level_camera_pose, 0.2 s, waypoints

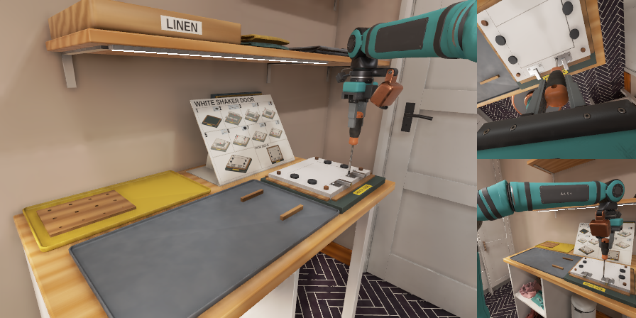R 359 141 830, 0 100 0, 81 0 59, 31. Base. Camera 352, 0 30 95, 100 -1 0
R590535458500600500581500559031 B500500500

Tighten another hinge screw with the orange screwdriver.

R590534458500600500588500547026
